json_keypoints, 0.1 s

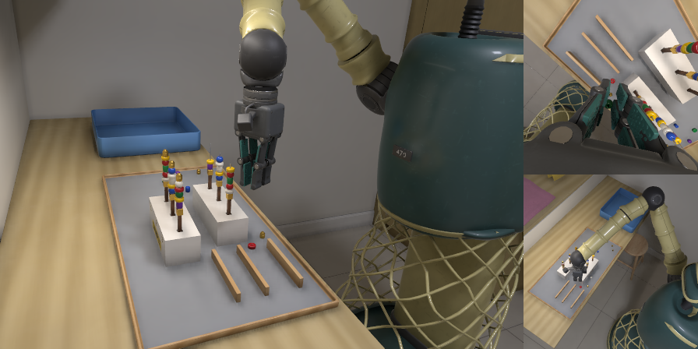R 637 22 183, 0 1 -100, 40 -92 -1, 13. Camera 1023 678 499, -48 -79 -38, -87 50 6
{"arm": {"points": [636.9, 21.3, 303.1, 630.3, 37.4, 183.2, 643.6, 6.7, 183.0]}}

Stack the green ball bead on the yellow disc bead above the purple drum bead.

{"arm": {"points": [641.1, -24.7, 325.9, 638.2, -15.3, 205.9, 643.7, -34.6, 205.9]}}
